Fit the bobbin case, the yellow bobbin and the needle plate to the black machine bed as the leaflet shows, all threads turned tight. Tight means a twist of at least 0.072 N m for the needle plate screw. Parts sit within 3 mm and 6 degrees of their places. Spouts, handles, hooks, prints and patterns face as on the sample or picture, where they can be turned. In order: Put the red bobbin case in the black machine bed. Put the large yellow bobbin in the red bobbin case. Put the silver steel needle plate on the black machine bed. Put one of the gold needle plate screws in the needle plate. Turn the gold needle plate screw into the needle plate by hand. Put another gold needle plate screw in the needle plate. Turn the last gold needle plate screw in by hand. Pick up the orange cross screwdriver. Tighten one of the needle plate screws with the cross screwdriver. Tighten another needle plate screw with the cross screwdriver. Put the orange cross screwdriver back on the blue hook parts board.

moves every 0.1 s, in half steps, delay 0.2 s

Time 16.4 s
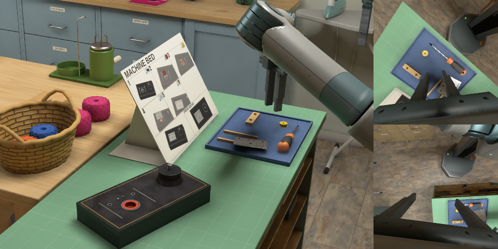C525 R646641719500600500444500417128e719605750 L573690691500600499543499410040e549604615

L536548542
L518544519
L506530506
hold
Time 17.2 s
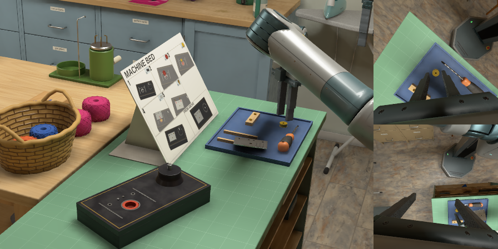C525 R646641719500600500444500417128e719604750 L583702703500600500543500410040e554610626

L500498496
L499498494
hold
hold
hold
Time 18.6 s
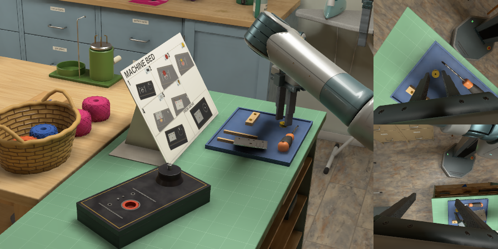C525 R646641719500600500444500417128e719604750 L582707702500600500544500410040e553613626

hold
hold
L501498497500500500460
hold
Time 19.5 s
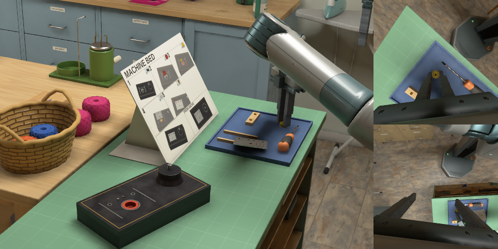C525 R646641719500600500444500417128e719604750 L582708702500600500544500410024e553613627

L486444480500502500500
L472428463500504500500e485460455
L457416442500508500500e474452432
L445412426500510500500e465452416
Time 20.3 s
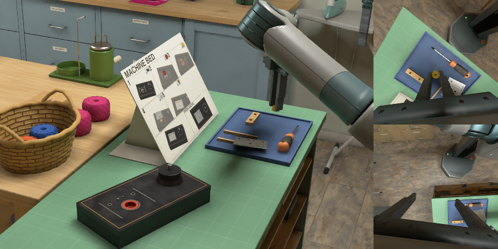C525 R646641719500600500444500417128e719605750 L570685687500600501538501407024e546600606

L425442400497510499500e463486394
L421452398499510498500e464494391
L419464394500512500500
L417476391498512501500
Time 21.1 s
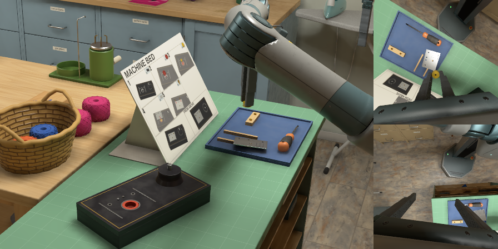C525 R646641719500600500444500417128e719605750 L542672652500600500525500403024e533600567

L416498389498510501500e486530397
L417498391500510500500e490532399
L416500392500510500500e494534404
L416500392500512500500e499534408
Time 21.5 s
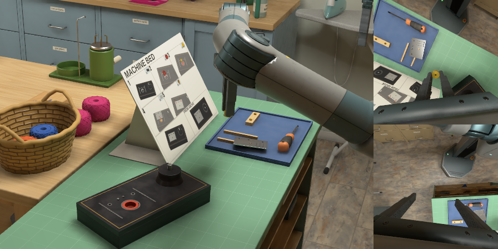C525 R646641719500600500444500417128e719605750 L528672634500600500519500402024e531604548

L415498390498512501500
L416498392498512501500
L417498391498510501500
L417502391498510501500e508534430
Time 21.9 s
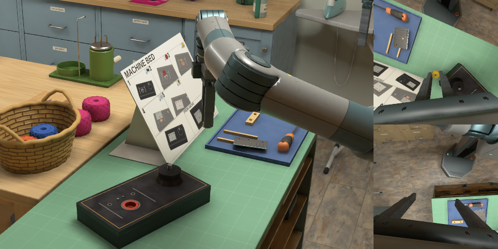C525 R646641719500600500444500417128e719605750 L513672615501600501512500401024e531611532

L417506391499510503500e510532434
L417512394499510503500e509534441
L419522394498510501500e508538447
L418532395498510501500e508538454
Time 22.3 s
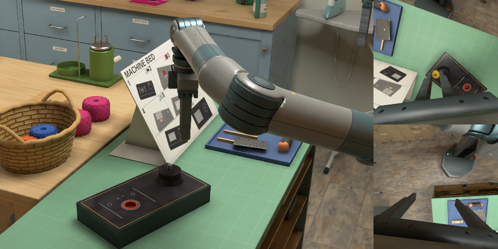C525 R646641719500600500444500417128e719605750 L498673596500600501506500400024e533617519

L421540398498512501500e508536458
L422548399499512503500
L426554402499512503500
L429558407499510503500
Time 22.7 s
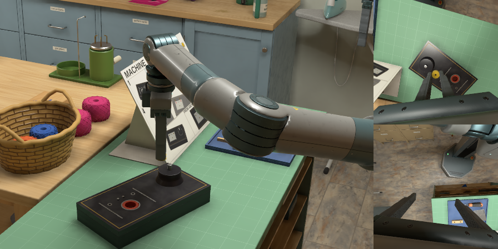C525 R646641719500600500444500417128e719605750 L484679579501600500499500400024e534624511

L438556418498508501500
L450554434498506501500
L469548458
L485542479
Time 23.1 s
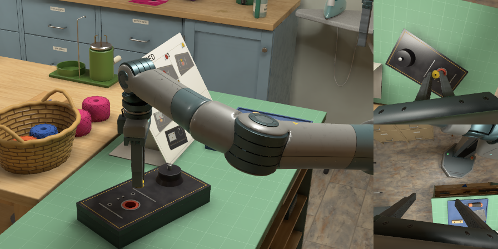C525 R646641719500600500444500417128e719605750 L472690564501600500494500400024e534630507

L495528491
L501512497
hold
hold
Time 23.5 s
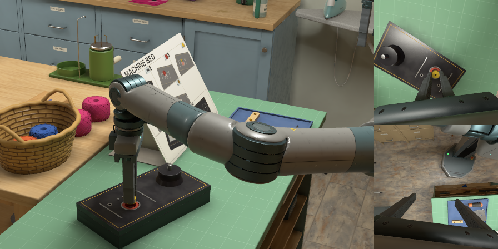C525 R646641719500600500444500417128e719605750 L470696561500600500493500400024e534633506

hold
hold
L504498502
hold
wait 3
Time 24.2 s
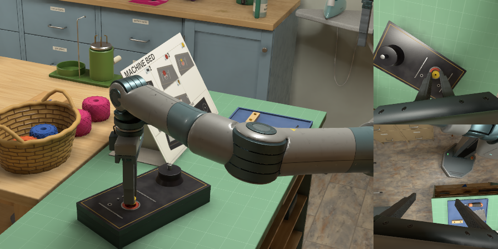C525 R646641719500600500444500417128e719605750 L470696562500600500493500400024e534633506

L503500501
L501502502
L501506502
L501508502
L502510499
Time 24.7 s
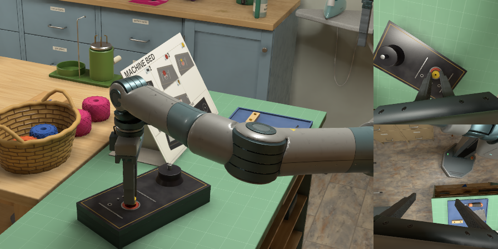C525 R646641719500600500444500417128e719605750 L470696562500600500493500400024e534633506

L502510499e499498503
L502510499
L503508501
L503506501
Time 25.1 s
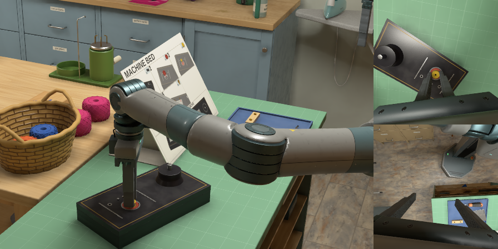C525 R646641719500600500444500417128e719605750 L470699562500600500493500400024e534633506

hold
hold
hold
L502498499500500500510
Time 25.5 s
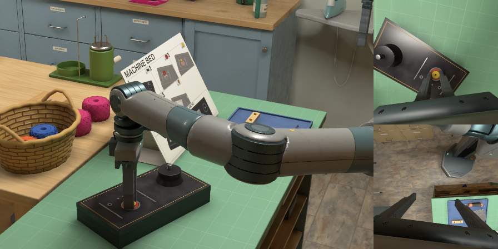C525 R646641719500600500444500417128e719605750 L470700562500600500493500400024e534634506

L502498499500500500507
hold
hold
L503494501
L503482501
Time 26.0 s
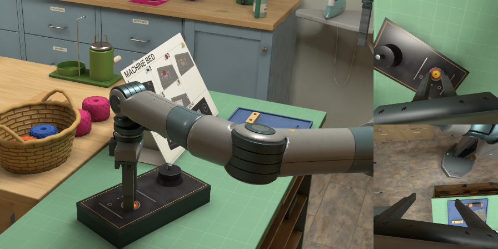C525 R646641719500600500444500417128e719605750 L470700562500600500493500400031e534634506

L507466505
L518450519501494502500
L534440538498486501528
L552434560497476502500
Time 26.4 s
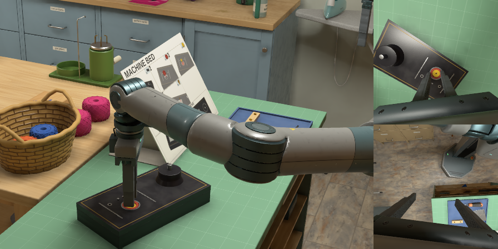C525 R646641719500600500444500417128e719605750 L471695563500600500494500400031e534632506

L563436576497466502540e495456531
L573440589497462502527
L577448592497460502531
L582460596497460502500
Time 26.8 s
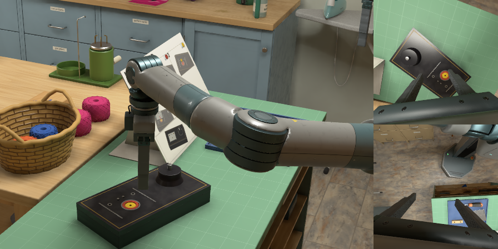C525 R646641719500600500444500417128e719605750 L480685575498600498512498401086e534626510

L583472598497458502500
L584484599497458502500e487462561
L584492599498458504500e488458570
L585496601498460504500e489458576
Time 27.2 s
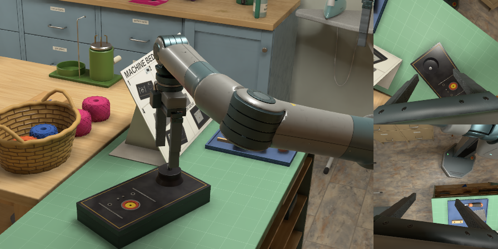C525 R646641719500600500444500417128e719605750 L494679592497600495536496407113e532619519

L585498601498460504500e489460581
L585498601498460504500e492460588
L584498599498460504500e495460594
L584498599499460505500e498460599
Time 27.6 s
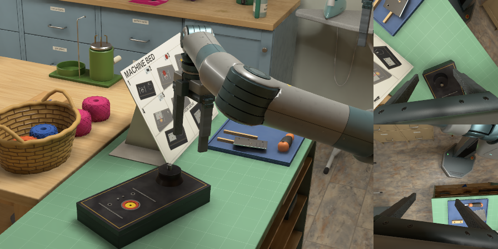C525 R646641719500600500444500417128e719605750 L508679610496600492557495418113e530611532

L584498599499460505500e502460606
L585500601499458505500e506462610
L584502599499458505500e511466614
L584510599499460505500e515470616
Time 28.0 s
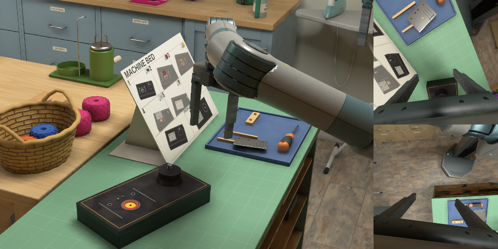C525 R646641719500600500444500417128e719605750 L523679627495599489575496434113e531604550

L582520596500460507500e519476619
L581534594500460507500e520486621
L576546590500460507500e521496620
L574556586500460507500e523504619
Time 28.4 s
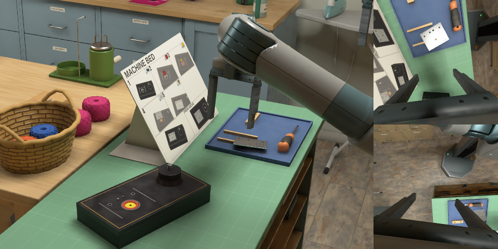C525 R646641719500600500444500417128e719605750 L537682645494599486589499455113e534599571

L568564581500462507500e526512615
L558562568501466506500e524516600
L545558553500474504500
L528552532502484503500
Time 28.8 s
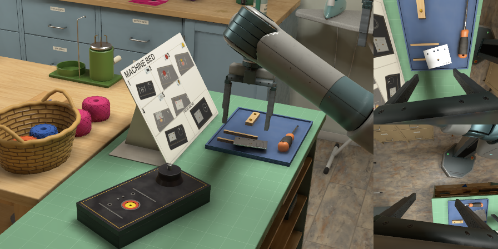C525 R646642719500600500444500417128e719605750 L548693659493598483597503477113e538600591

L515544514
L506528503
hold
hold
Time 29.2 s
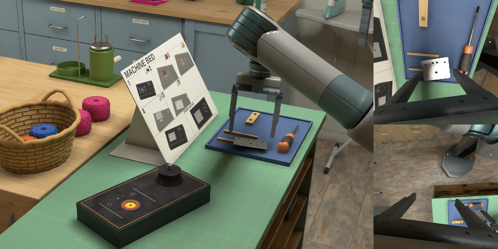C525 R646641719500600500444500417128e719605750 L552701664493598483599505484113e539603598

hold
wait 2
L498500497
L497500495
hold
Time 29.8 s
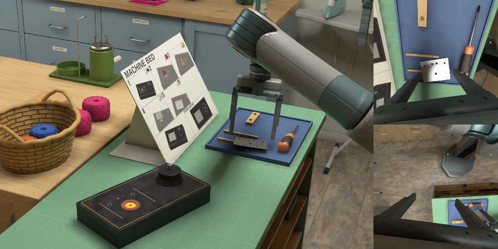C525 R646641719500600500444500417128e719605750 L552701664493598483599505483113e539603598

hold
hold
L501506497
L501514497
L501520495
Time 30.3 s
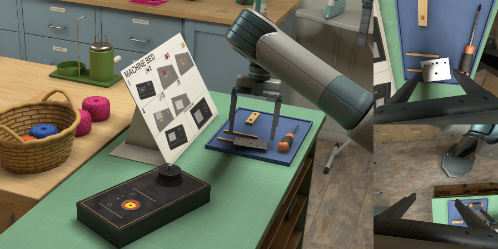C525 R646641719500600500444500417128e719605750 L552702664493598483599505483113e539604597

L501520495
L501516495
L501514497
L501510497
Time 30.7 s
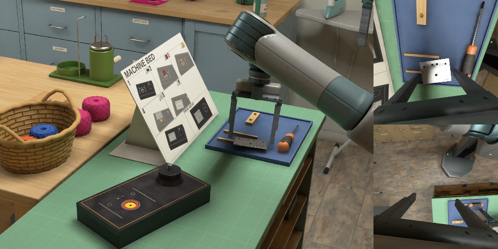C525 R646641719500600500444500417128e719605750 L552705663493598483599505483113e538605598

L502510499
hold
hold
hold
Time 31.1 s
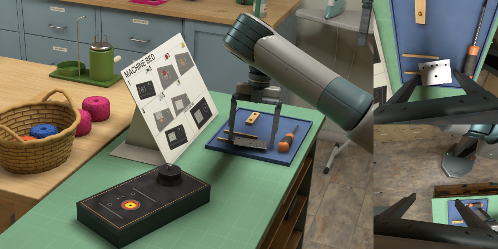C525 R646641719500600500444500417128e719605750 L552707663493598483599505483113e538607599

L501498497500502500460
L501498497500502500460
L501498497500500500460
L501498497500500500490
L500490496500500500490
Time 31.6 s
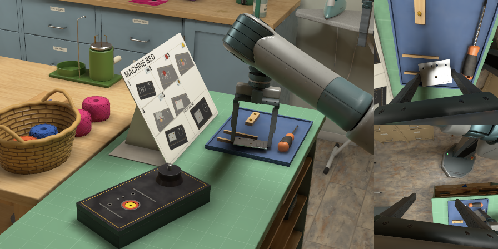C525 R646641719500600500444500417128e719605750 L552707663493598483598504483100e538607599

L498474497500500500490
L489450493500498500500
L470428485503494501500
L449414472503488501500e499464447
L425410463505482501500e494464431
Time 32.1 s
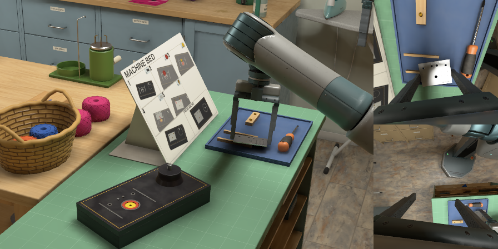C525 R646641719500600500444500417128e719605750 L551702663493598483599504483100e538604596

L410410453505478501500e491470426
L402416444505476501500e488478421
L400426436505476501500e489486418
L400438424504476502500e488492417
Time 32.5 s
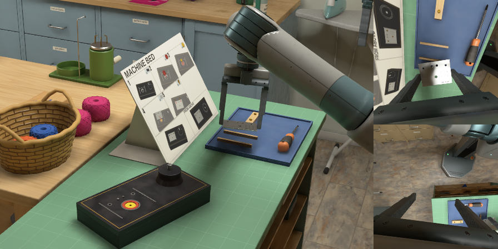C525 R646641719500600500444500417128e719605750 L538687657494599485600505494100e537598582

L401452414504476502500e488500412
L404468403504476502500e485506407
L406482395505476501500e485514404
L409490393505476501500e487518403
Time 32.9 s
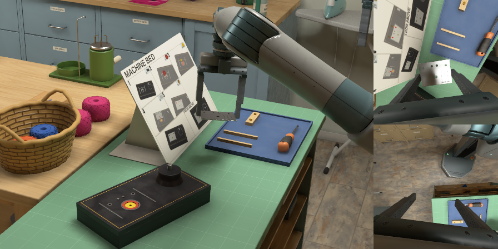C525 R646641719500600500444500417128e719605750 L521678644495599488599506509100e535597566

L412496389505476501500e489522407
L413498391504476502500e486536409
L413498391504476502500e483548412
L413498391505476501500
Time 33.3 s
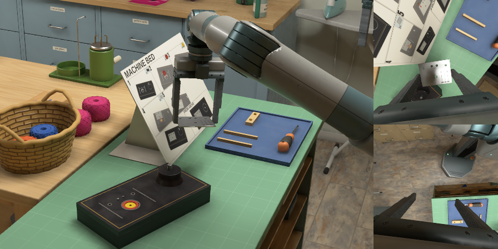C525 R646641719500600500444500417128e719605750 L505676626497599491597506523100e533601549

L414498388504476500500
L414500388504476500500
L420504387503476501500
L425514384504476502500e504530440
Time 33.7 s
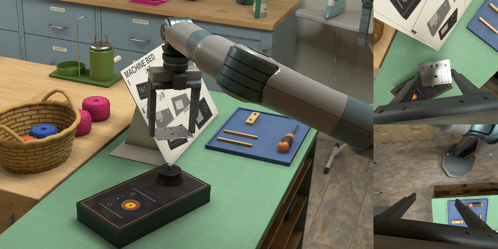C525 R646641719500600500444500417128e719605750 L489676607498600493593505537100e531609535

L436524382504476502500e503542433
L445536379504476500500e504556428
L458546381504476500500
L466552383504476500500
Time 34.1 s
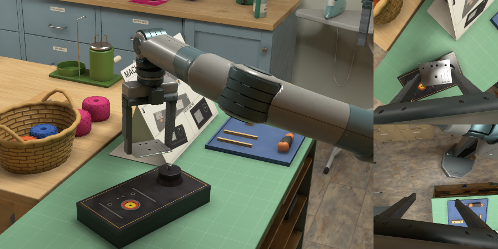C525 R646641719500600500444500417128e719605750 L476679587498600495586504550100e532616522

L475550401504476500500
L482542422504476500500
L490536448502478499500
L496532470502482499500
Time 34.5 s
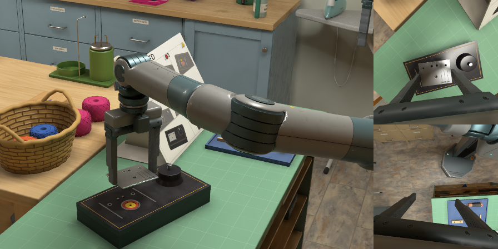C525 R646641719500600500444500417128e719605750 L470689568500600499578501562100e534625511

L499530487502488499500
L501530495e495524496
L502522499e495522499
hold
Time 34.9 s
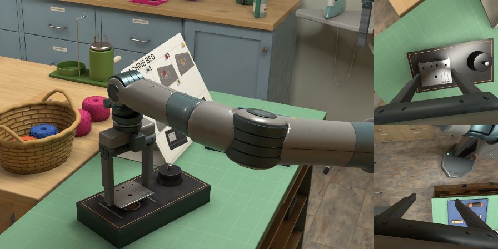C525 R646641719500600500444500417128e719605750 L469695563500600500571500570100e534628508

L503502501
hold
hold
hold
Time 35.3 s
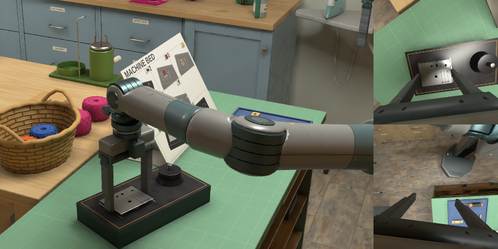C525 R646641719500600500444500417128e719605750 L469698563500600500571500570100e534630508

hold
hold
hold
L504496502
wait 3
L504496500
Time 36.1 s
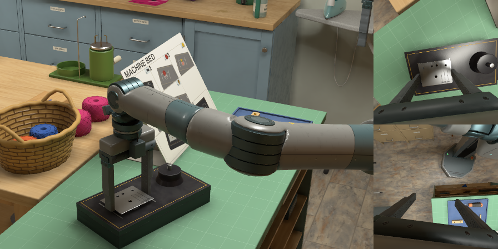C525 R646641719500600500444500417128e719605750 L469698563500600500571500570100e534630508

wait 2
L503496498500498500500
L503498498
L503500498
L504502500
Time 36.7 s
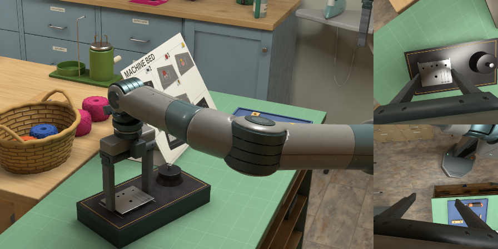C525 R646641719500600500444500417128e719605750 L469698563501600500571500571100e534630507

L503502501
L503502501
L502502499
L502502499
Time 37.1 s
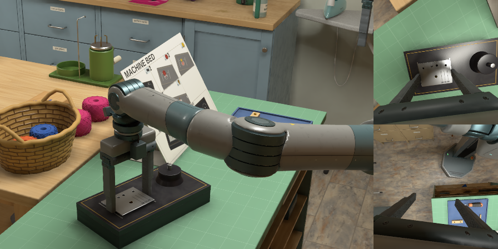C525 R646641719500600500444500417128e719605750 L469699563501600500571500571100e534631507

hold
hold
hold
L503498501500500500510
L503498501500500500507
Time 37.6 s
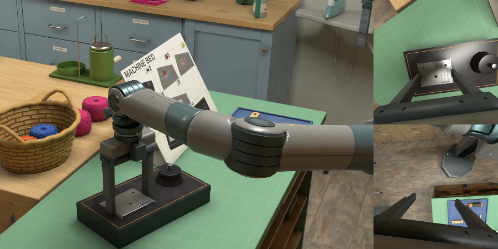C525 R646641719500600500444500417128e719605750 L469699563500600500571500571100e534631507

hold
hold
L504490500
L504476500
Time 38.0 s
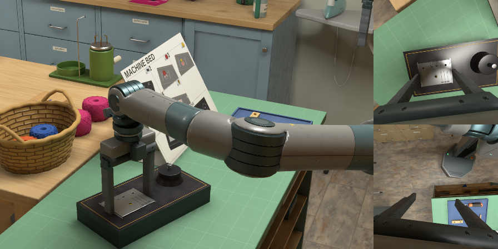C525 R646641719500600500444500417128e719605750 L469699563500600500571500571107e534631507

L510456513500496500500
L521440532500492500500
L537432555500486500471
L550430577500478500500
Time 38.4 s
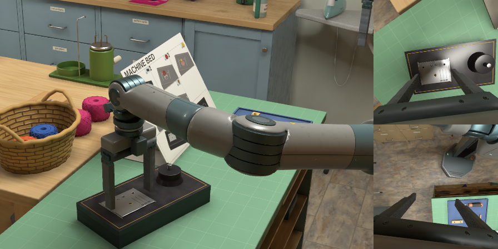C525 R646641719500600500444500417128e719605750 L471693565501600500569500572107e534629508

L558430591500472500460e494452541
L563434600500470500470
L565440603500470500460
L569450606500470500471
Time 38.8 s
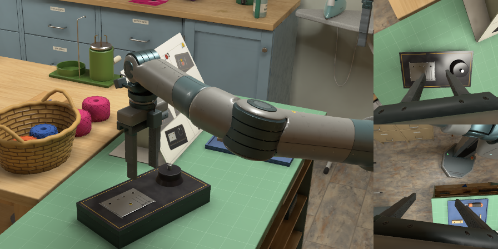C525 R646641719500600500444500417128e719605750 L479682579500600500558500582047e533621514

L570460607500470500500
L569470610500470500500e492456570
L570480612502468499500e492456577
L571488614502468499500
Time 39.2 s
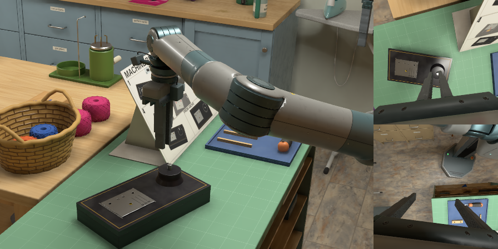C525 R646641719500600500444500417128e719605750 L491674598500600500542501591018e532614524

L574492614502468499500
L574496614500470500500
L573498613500470500500
L571500614502470499500e502468598
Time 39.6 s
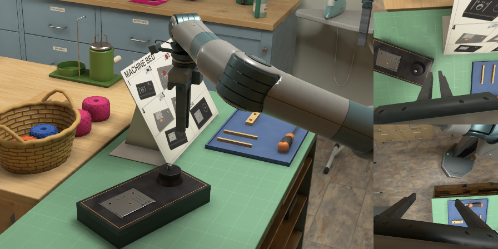C525 R646641719500600500444500417128e719605750 L503673618500600499524501597018e531607538

L571500614502470499500
L571498614502470499500
L571498614502470499500
L571498614502470499500
